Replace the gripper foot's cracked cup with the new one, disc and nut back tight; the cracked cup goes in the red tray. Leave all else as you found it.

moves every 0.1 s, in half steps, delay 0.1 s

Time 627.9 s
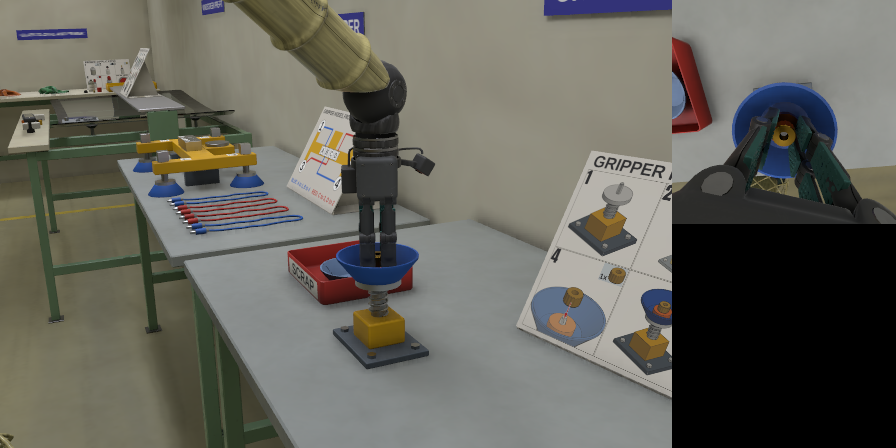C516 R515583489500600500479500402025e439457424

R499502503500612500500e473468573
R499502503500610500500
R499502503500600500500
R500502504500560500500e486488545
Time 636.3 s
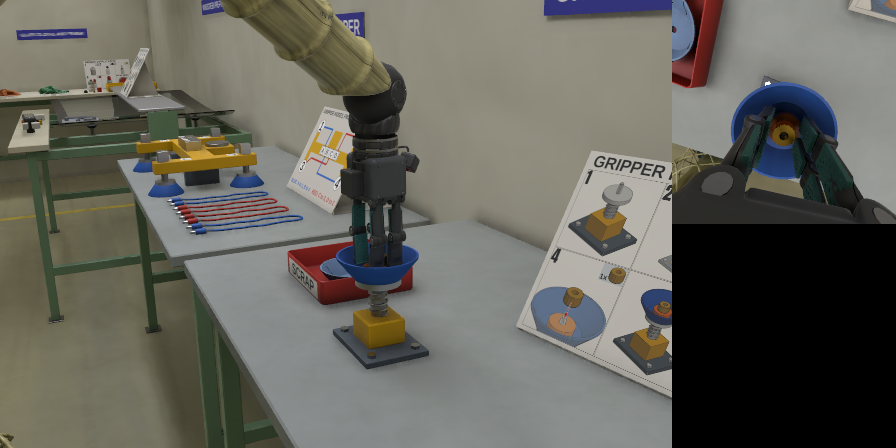C516 R515583489500600500564500423035e446471406

R500502500500388500500
R500500500499388498500e517546461
R498500501501390497500
R498502501500392500500
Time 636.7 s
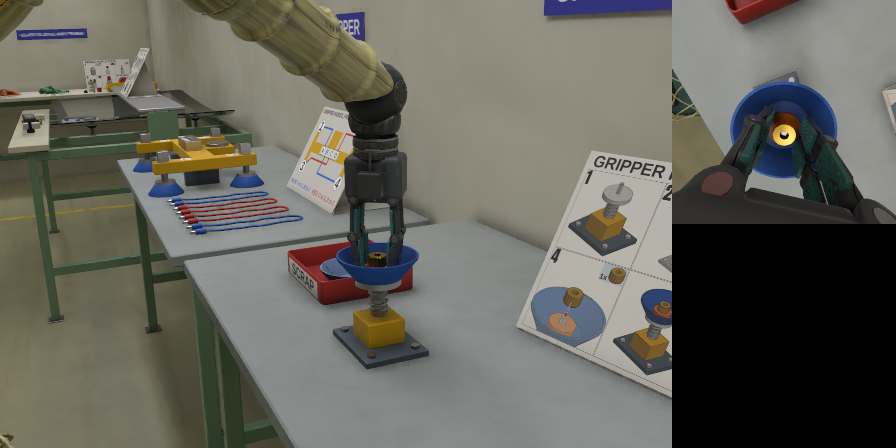C516 R515583489500600500600500496035e450480397

R500500500500392500500e516542472
R501500502500392500500
R500500500500394500500e512538477
R498500501500394500500
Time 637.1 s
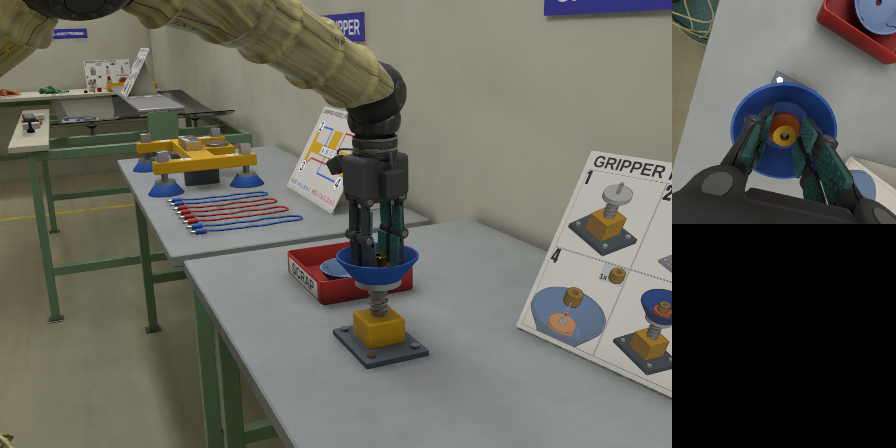C516 R515583489500600500572500569035e453488392

R498500501499394498500e511534482
R500500500499394498500
R500502500500394500500e509534483
R500500500500394500500
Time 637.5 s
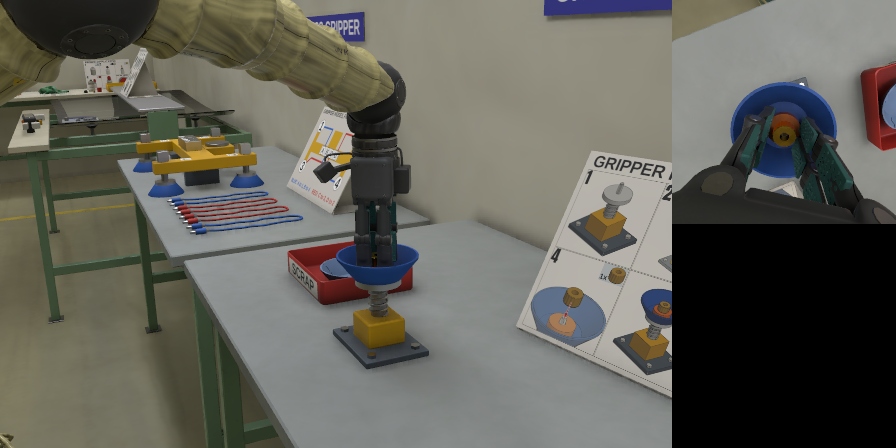C516 R515583489500600500501500600035e455495388

R500500500500394500500e508532486
R498500501500440500486
R498502501500526500500
R499500503500586500500e494476510
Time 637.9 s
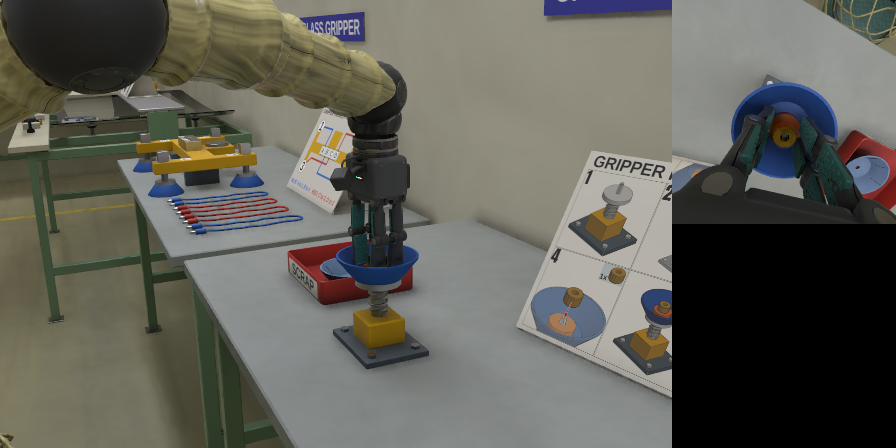C516 R515583489500600500450500587028e456498387

R500500500500606500500
R500500500501608502500e492470514
R500500500501608502495
R500500500500608500500e490470515
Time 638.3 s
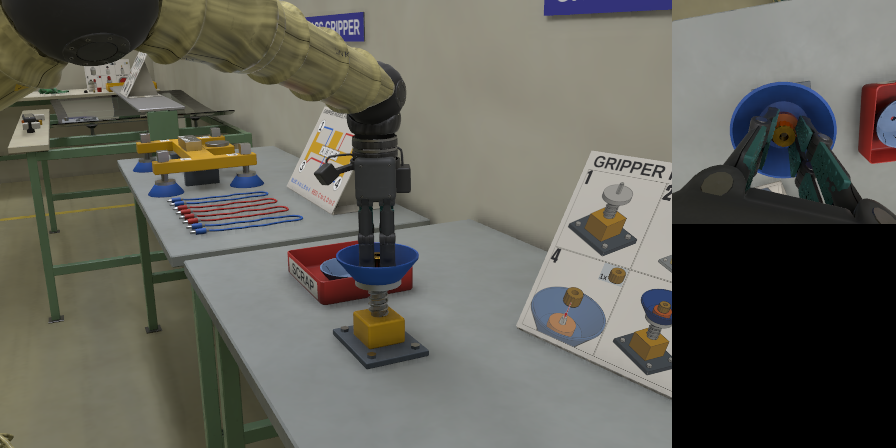C516 R515583489500600500525500597025e454491390

R500500500500608500500
R500500500500606500500e489466518
R499500498500606500500
R499502498501608502500e486462524
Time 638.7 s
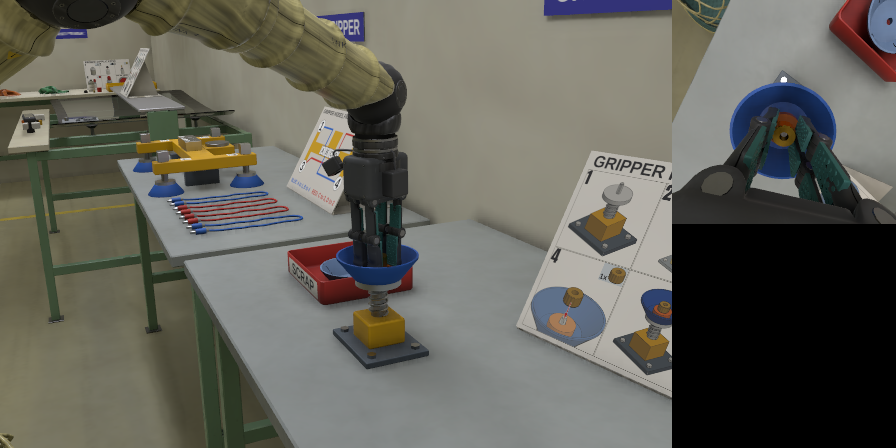C516 R515583489500600500581500558025e453486393

R500502500501610502500e485462527
R500502500500612500500
R498502501498612501500e484458537
R498502501499612503500
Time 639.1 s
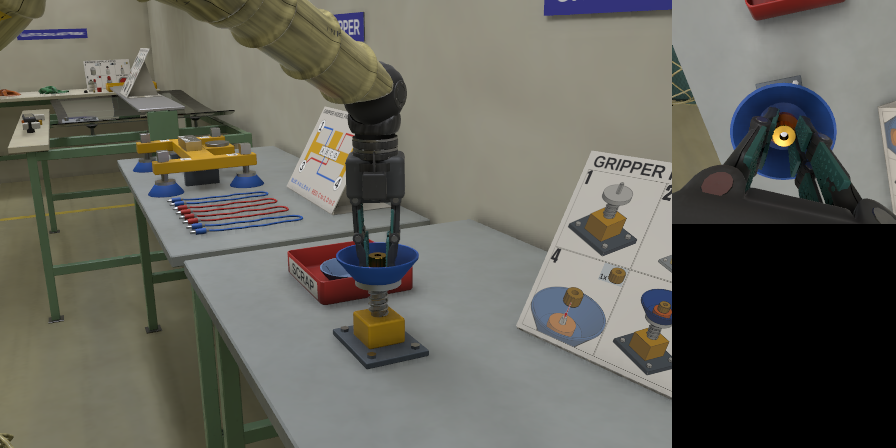C516 R515583489500600501596500470025e449476401

R497502499501612502500e483456542
R497502499501612502500
R497502499499612503500e479456551
R498502501499612503500
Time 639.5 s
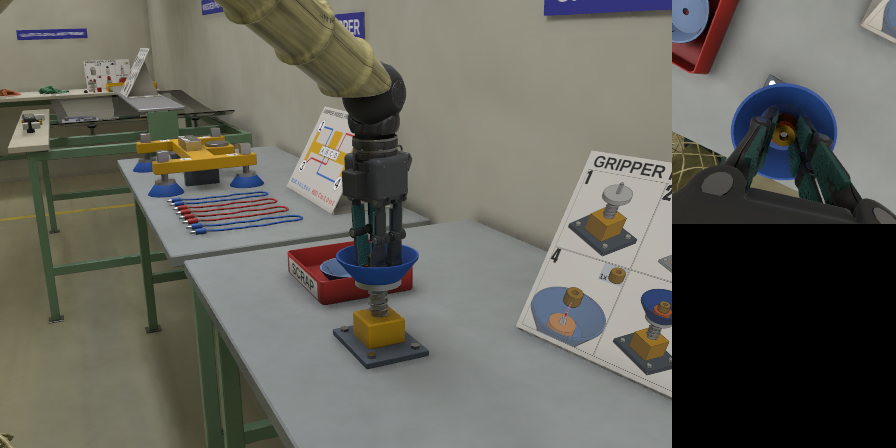C516 R515583489501600501542500409025e444466411

R497502502499612503500e476460560
R497504502499612503500
R497504502501612502500e474462568
R497504502500612500500
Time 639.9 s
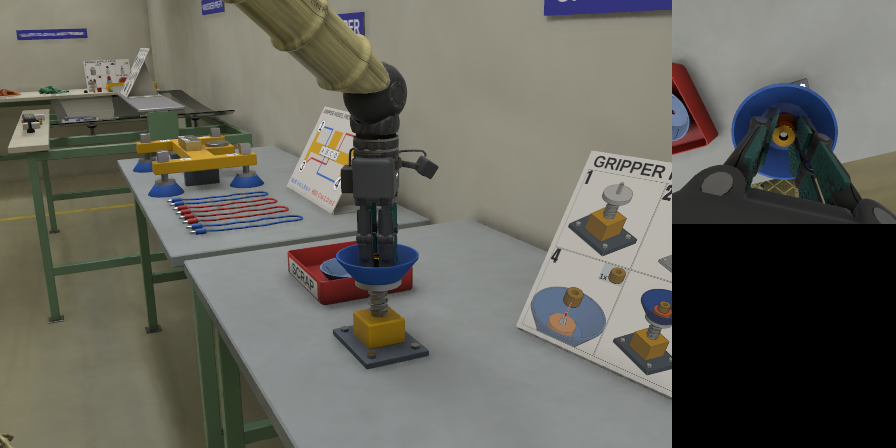C516 R515583489500600501461501408025e439457424

R497504502499612503500e473468578
R498504504499604503500
R498504504500566500500e483486547
hold
